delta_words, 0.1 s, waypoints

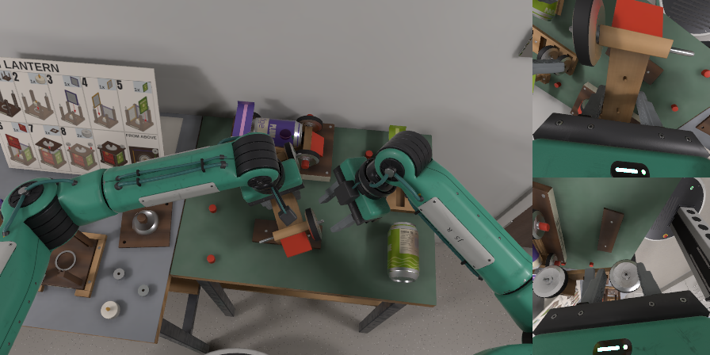R 91 844 313, -47 88 -11, 33 6 -94, 51. L -5 885 361, 20 98 6, -94 21 -25, 51. Camera 1046, -4 91 42, 100 4 0

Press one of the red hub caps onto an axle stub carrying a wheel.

R right 38 up 5 away 33 tipaway 12 ccw 20 close 18 L left 29 up 36 near 19 tipaway 6 ccw 3 tipright 15 close 10
